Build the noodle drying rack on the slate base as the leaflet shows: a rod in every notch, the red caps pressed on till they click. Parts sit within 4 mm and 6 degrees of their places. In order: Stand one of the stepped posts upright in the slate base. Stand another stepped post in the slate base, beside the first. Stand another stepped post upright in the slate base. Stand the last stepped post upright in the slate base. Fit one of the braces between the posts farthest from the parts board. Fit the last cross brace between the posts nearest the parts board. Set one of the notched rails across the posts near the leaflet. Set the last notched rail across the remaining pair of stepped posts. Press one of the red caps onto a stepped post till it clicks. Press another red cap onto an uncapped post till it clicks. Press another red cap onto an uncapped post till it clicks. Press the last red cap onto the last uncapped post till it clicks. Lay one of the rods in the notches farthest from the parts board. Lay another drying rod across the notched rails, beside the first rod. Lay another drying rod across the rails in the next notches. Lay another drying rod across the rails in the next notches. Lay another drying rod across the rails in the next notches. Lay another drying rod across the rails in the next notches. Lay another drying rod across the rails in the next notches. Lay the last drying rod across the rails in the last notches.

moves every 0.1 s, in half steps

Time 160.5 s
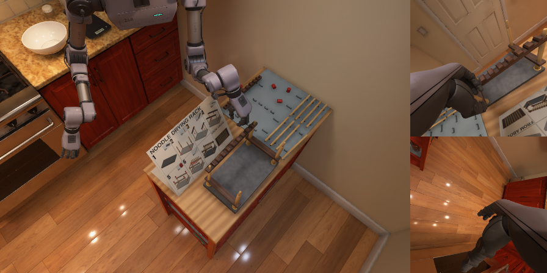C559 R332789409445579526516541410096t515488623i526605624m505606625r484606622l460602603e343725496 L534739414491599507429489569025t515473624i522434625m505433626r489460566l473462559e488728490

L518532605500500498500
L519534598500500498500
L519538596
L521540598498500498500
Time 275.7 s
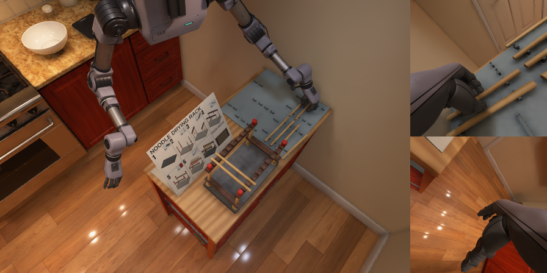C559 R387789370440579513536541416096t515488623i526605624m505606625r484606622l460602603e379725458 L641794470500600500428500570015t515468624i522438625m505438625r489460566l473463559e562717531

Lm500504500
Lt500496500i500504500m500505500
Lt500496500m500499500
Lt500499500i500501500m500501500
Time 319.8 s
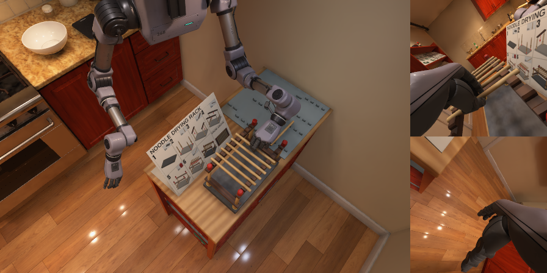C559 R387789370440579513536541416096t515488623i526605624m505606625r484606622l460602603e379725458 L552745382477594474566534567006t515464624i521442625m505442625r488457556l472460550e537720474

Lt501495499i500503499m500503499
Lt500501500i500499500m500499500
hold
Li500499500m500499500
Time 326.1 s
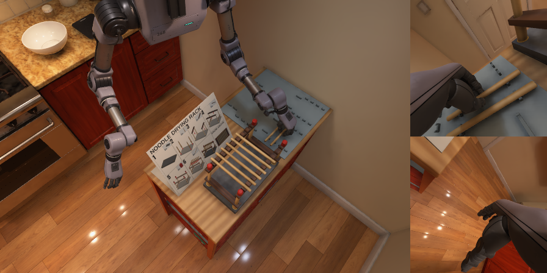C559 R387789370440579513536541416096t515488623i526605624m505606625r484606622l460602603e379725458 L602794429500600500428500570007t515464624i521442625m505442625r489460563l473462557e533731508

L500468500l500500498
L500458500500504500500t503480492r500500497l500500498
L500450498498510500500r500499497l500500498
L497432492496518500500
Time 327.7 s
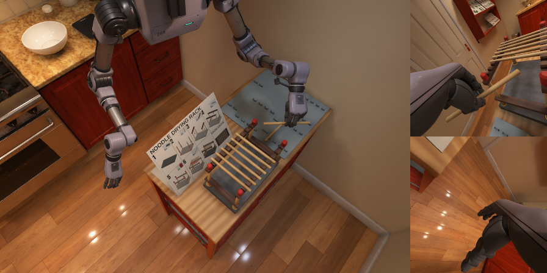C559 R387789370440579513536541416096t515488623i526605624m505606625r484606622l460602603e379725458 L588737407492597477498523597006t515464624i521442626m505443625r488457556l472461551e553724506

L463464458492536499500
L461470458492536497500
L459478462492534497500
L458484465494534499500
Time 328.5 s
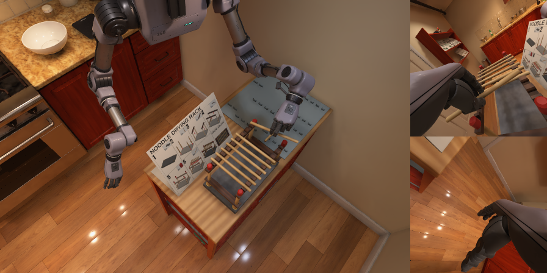C559 R387789370440579513536541416096t515488623i526605624m505606625r484606622l460602603e379725458 L571729392483595474546531583006t515464624i521442626m505443625r488457556l472461551e550720484

L456520481494534499500i499512495m500509496l500499500
L462522486494528499500
L469522492496520500500
L477522497498510500500
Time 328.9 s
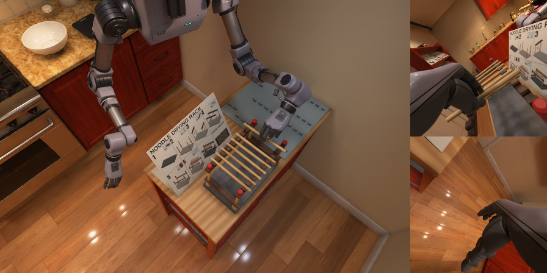C559 R387789370440579513536541416096t515488623i526605624m505606625r484606622l460602603e379725458 L560734388478594474565534568006t515464624i521443625m505442625r488457556l472460551e546720479

L486524498
L492526499
L498524500
L500516500
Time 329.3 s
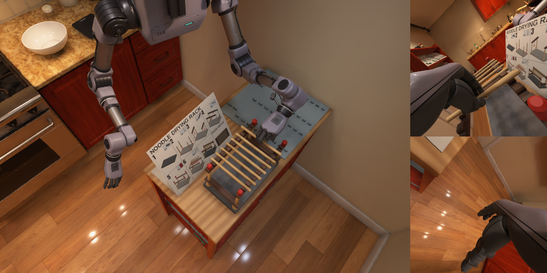C559 R387789370440579513536541416096t515488623i526605624m505606625r484606622l460602603e379725458 L558740388477594474566534567006t515464624i521442625m505442625r488457556l472460551e543721479

hold
hold
hold
L500506500
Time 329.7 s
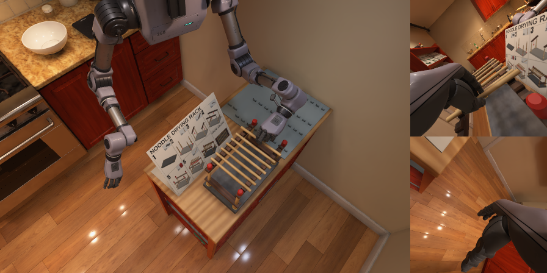C559 R387789370440579513536541416096t515488623i526605624m505606625r484606622l460602603e379725458 L558740388477594474566534567006t515464624i521442625m505442625r488457556l472460551e543721479

L500512500502500502500
L500520500
L500524498
L500518500
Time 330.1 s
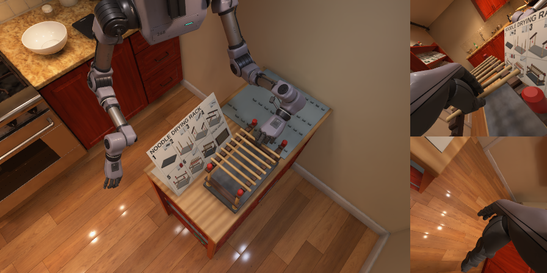C559 R387789370440579513536541416096t515488623i526605624m505606625r484606622l460602603e379725458 L558745388477594475566534567006t515464624i521442625m505442625r488457556l472460551e543721479

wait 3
Lt502485495i499509497m500507497
Lt501495498i500503499m500502499
Lt500501500i500499500m500499500
hold
Lt500501500i500499500m500499500
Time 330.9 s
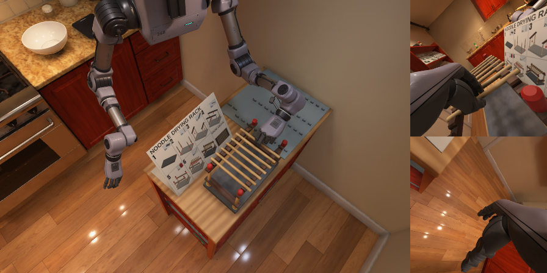C559 R387789370440579513536541416096t515488623i526605624m505606625r484606622l460602603e379725458 L558745388477594475566534567010t515465624i522441626m505441626r488457556l472460551e543721479

hold
Lt500503500i500497500m500497500
Lt500503500i500497500
Lm500497500
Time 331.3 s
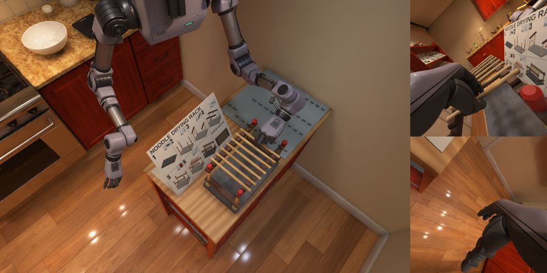C559 R387789370440579513536541416096t515488623i526605624m505606625r484606622l460602603e379725458 L558745388477594475566534567014t515468624i522438626m505438626r488457556l472460551e543721479

Lr500502505l500501504
L500496500r500501505l501503505
L500484500r500500506l501502506
L500470500r500501505l500501504
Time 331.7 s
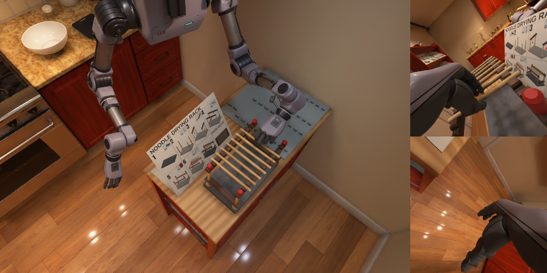C559 R387789371440579513536541416096t515488623i526605624m505606625r484606622l460602603e379725458 L558743388477594475566534567017t515469624i522437626m505437626r488458562l473462556e543721479

L502472500500494500500r500501505l500500503
L504482504502488502500l500500502
L508494515506478501500
L515500522508470499500l500500501
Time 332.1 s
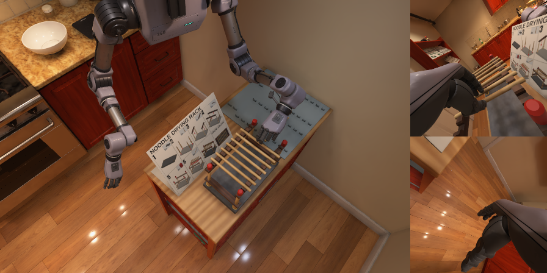C559 R387789370440579513536541416096t515488623i526605624m505606625r484606622l460602603e379725458 L559739389479594475559533574017t515469624i522437626m505437626r489460566l473462559e542722481

L519508528508466499500
L524512531508464501500
L524516535510464501500
L526518535510464501500
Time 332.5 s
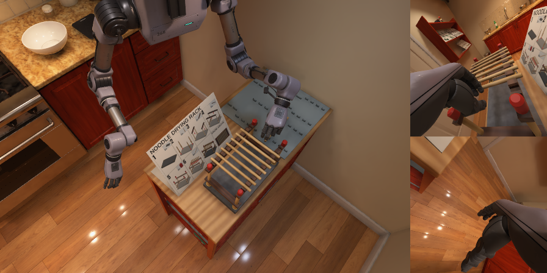C559 R387789371440579513536541416096t515488623i526605624m505606625r484606622l460602603e379725458 L565742397486596477534526590017t515469624i522437626m505437626r489460566l473462559e540726491

L528522535508464499500
L530526537508464499500
L528528537510464501500
L530528537510464501500
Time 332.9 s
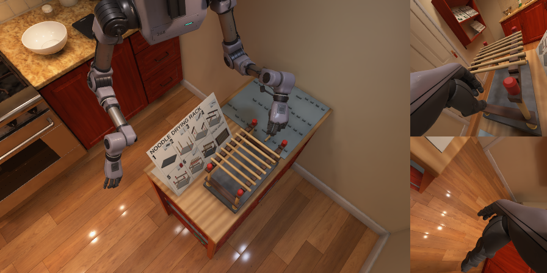C559 R387789370440579513536541416096t515488623i526605624m505606625r484606622l460602603e379725458 L572748405491598481507520598017t515469624i522437626m505437626r489460566l473462559e537729500

L530530537508464499500
L530532537508464499500
L530536537510464499500
L533538539510464499500
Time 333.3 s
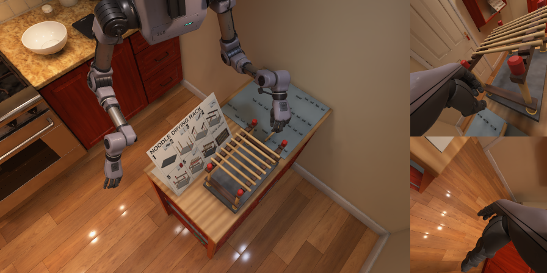C559 R387789370440579513536541416096t515488623i526605624m505606625r484606622l460602603e379725458 L579755414496599486479513597017t515469624i522437626m505437626r489460566l473462559e533731508

L533540539510464499500
L533542539510464499500
L531546541510464499500
L531548541510466499500
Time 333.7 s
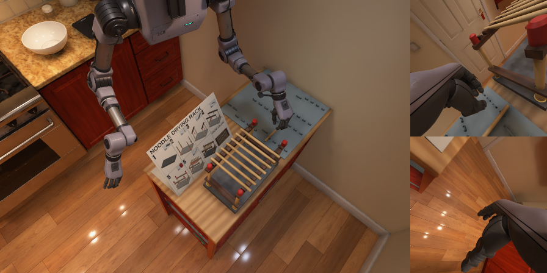C559 R387789370440579513536541416096t515488623i526605624m505606625r484606622l460602603e379725458 L587765423499600492454507588017t515469624i522437626m505437626r489460566l473462559e530732513

L531552541510464501500
L531552541510464499500
L529554539508468499500
L522554536508472499500
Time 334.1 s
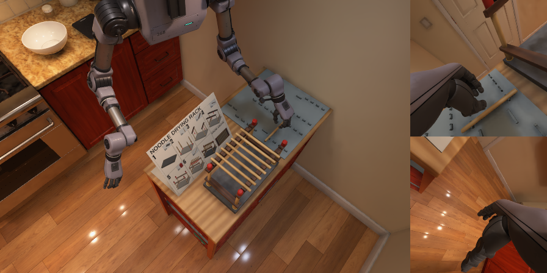C559 R387789371440579513536541416096t515488623i526605624m505606625r484606622l460602603e379725458 L593776432500600498433501574017t515469624i522437626m505437626r489460566l473462559e529732516

L517544526506482499500
L512538517502492500500
L507536509
L503534506
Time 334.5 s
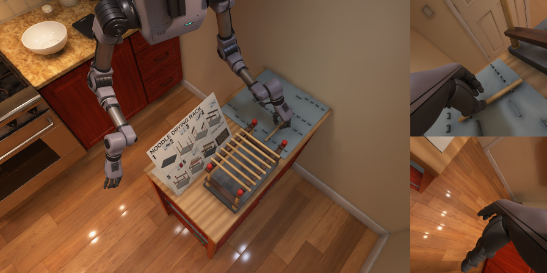C559 R387789371440579513536541416096t515488623i526605624m505606625r484606622l460602603e379725458 L595785435500600500428500570017t515469624i522437626m505437626r489460566l473462559e529732517

L500520500
L500506500
hold
hold
L500514500502498500500
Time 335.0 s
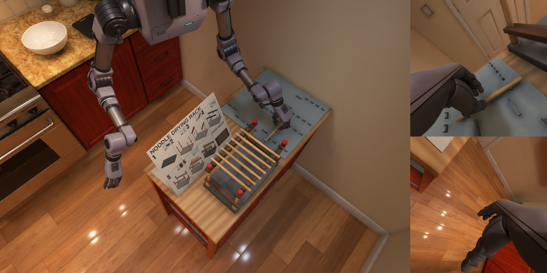C559 R387789370440579513536541416096t515488623i526605624m505606625r484606622l460602603e379725458 L595787436500600500429500570017t515469624i522437626m505437626r489460566l473462559e529732517

L500528500
L498532500
L500528500
L500518500
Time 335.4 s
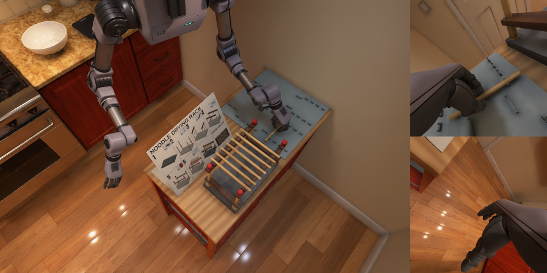C559 R387789371440579513536541416096t515488623i526605624m505606625r484606622l460602603e379725458 L595793436500600501428499569017t515469624i522437626m505437626r489460566l473462559e528732515

hold
hold
hold
Lt500498501i500505500m500504500
Lt500496501i499506500m500506500
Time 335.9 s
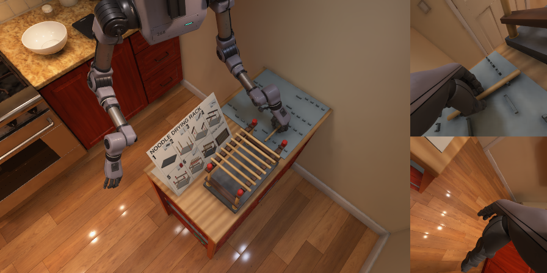C559 R387789370440579513536541416096t515488623i526605624m505606625r484606622l460602603e379725458 L595794436500600501428500569016t515469624i522438626m505437626r489460566l473462559e528732515

Lt500496500i499507499
Lt500494499i500502499
Lt500497499i500503499m500502499
Lt501491497i499506498m500505497r500500499l500500499
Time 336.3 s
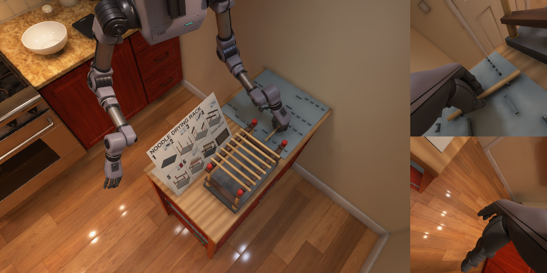C559 R387789370440579513536541416096t515488623i526605624m505606625r484606622l460602603e379725458 L596794436500600501428500569009t515465625i521441626m505441626r489460566l473462559e528732515

Lt502483494i499511496m500509495r500500497l500500497
Lt502478491i499513495m500512494
L500490500t502479492m500511495r500500497
L500474500r500500497l500500498
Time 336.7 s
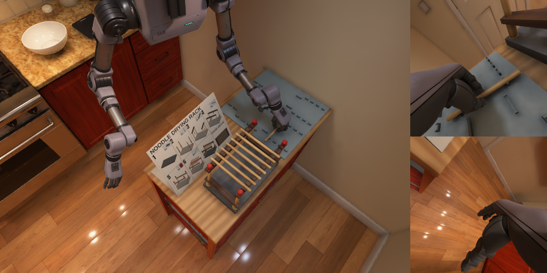C559 R387789370440579513536541416096t515488623i526605624m505606625r484606622l460602603e379725458 L595793436500600501428500569006t515464624i521442625m505442625r489460563l473462557e528732515

L500464500500502500500t503479492l500500498
L500462498500506502500r500500497l500500498
L497450494501512506500r500499497l500499498
L493426489501522512500
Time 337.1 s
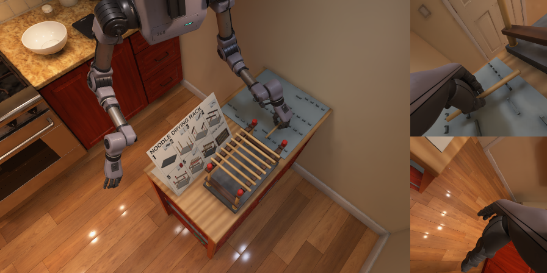C559 R387789371440579513536541416096t515488623i526605624m505606625r484606622l460602603e379725458 L595784435498600501431498573007t515464624i521443625m505443625r488459559l473462554e530732517

L490406483500530514500r500499497l500499498
L488398479498534514500
L485400478497536512500
L485404476495536513500r500499499l500499498
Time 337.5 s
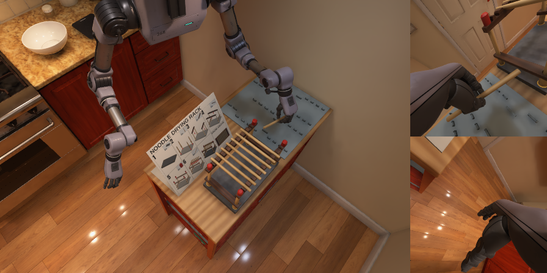C559 R387789371440579513536541416096t515488623i526605624m505606625r484606622l460602603e379725458 L592765432490599501448494585006t515464624i521443625m505443625r488458557l473461552e541729518

L485412474493536511500
L483418474491536509500
L481426472491536507500
L480432468489536507500
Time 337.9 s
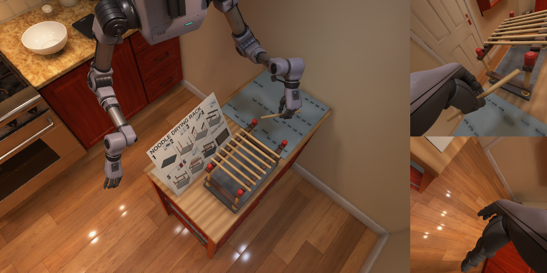C559 R387789371440579513536541416096t515488623i526605624m505606625r484606622l460602603e379725458 L588745425484599499477497597006t515464624i521443625m505443625r488457556l472460551e553724515

L478436464489536505500
L476444465488536503500
L474452463486536502500
L471458461486536502500
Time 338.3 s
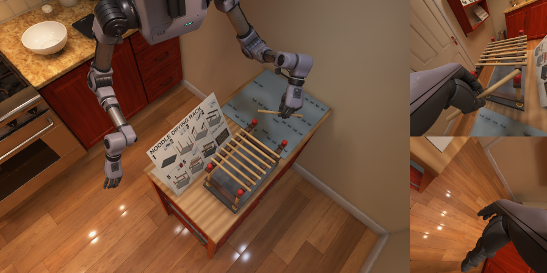C559 R387789370440579513536541416096t515488623i526605624m505606625r484606622l460602603e379725458 L582732417481598495504506600006t515464624i521443625m505443625r488457556l472460551e559721508

L469464459486536500500
L469470457484534500500
L467478456484534498500
L467484456484534498500
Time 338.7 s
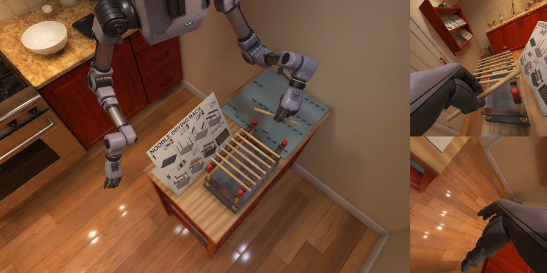C559 R387789371440579513536541416096t515488623i526605624m505606625r484606622l460602603e379725458 L575726408480597489531517594006t515464624i521443625m505443625r488457556l472460551e558720497

L465492456484532498500
L465504458481532496500
L467520459481532496500
L470536463481532496500
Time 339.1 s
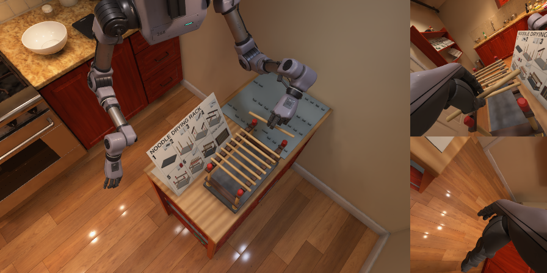C559 R387789371440579513536541416096t515488623i526605624m505606625r484606622l460602603e379725458 L567727398479596481554527580006t515464624i521443625m505443625r488457556l472460551e553719486

L479546474484526498500
L488552487488518499500
L495550494492510499500
L500538498
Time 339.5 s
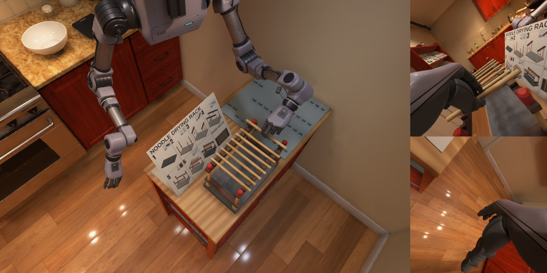C559 R387789370440579513536541416096t515488623i526605624m505606625r484606622l460602603e379725458 L564737394477594475566534568006t515464624i521443625m505443625r488457556l472460551e550720484

L500522500
hold
hold
hold
L500506500
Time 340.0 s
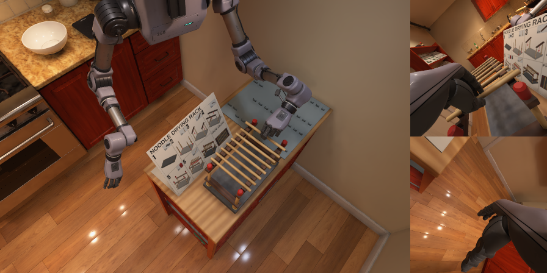C559 R387789370440579513536541416096t515488623i526605624m505606625r484606622l460602603e379725458 L564740394477594475566534567006t515464624i521443625m505443625r488457556l472460551e549721485

L500514498
L500522498
L500526500
L500518500
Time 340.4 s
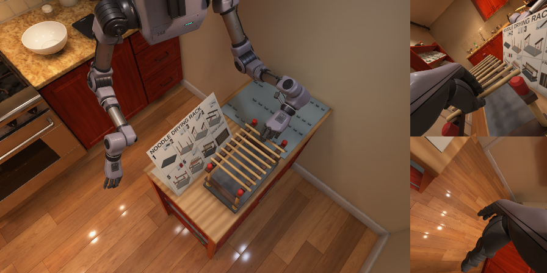C559 R387789370440579513536541416096t515488623i526605624m505606625r484606622l460602603e379725458 L564745394477594475565534568006t515464624i521443625m505443625r488457556l472460551e548721485

hold
hold
hold
hold
Lt502484494i499509497m500507497
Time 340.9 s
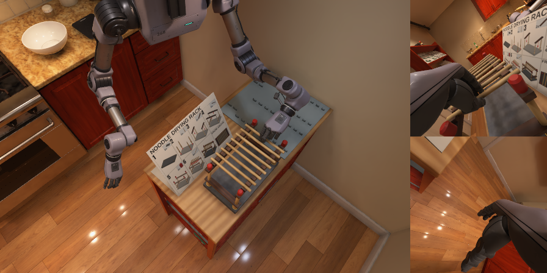C559 R387789370440579513536541416096t515488623i526605624m505606625r484606622l460602603e379725458 L564745393477594475565534568006t515464624i521443625m505443625r488457556l472460551e548721485

Lt501494498i500503499m500502499
Lt500501500i500499500m500499500
hold
Lt500501500i500499500
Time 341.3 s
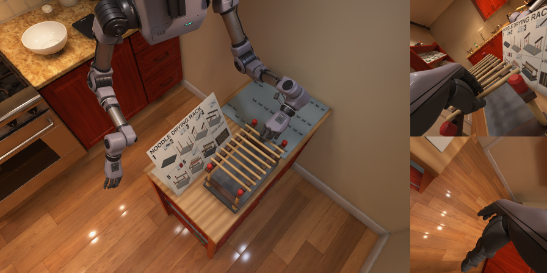C559 R387789370440579513536541416096t515488623i526605624m505606625r484606622l460602603e379725458 L564745393477594475565534568010t515465624i521441626m505441625r488457556l472460551e548721485

Lt500501500m500499500
Lt500503500i500497500m500497500
Lt500503500m500496500
Li500497500m500497500r500500501l500500501
